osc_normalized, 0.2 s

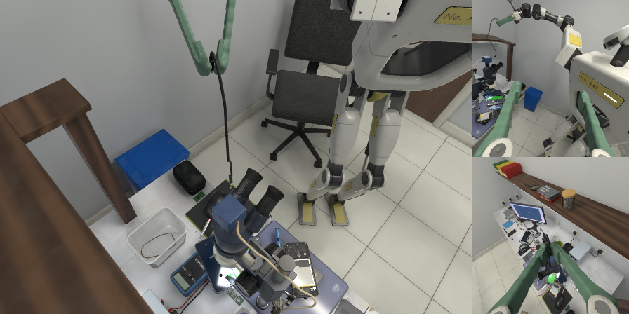R 523 -659 713, 78 16 -60, 19 -98 0, 4. L 416 48 634, -50 -85 -16, -87 48 12, 124. Camera 857 -642 960, -59 5 -81, 0 100 5

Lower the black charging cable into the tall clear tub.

[0.007, 0.006, 0.065, 0.007, -0.006, -0.019, 0.99, 0.000, 0.000, 0.000, 0.000, 0.000, 0.000, -1.00]
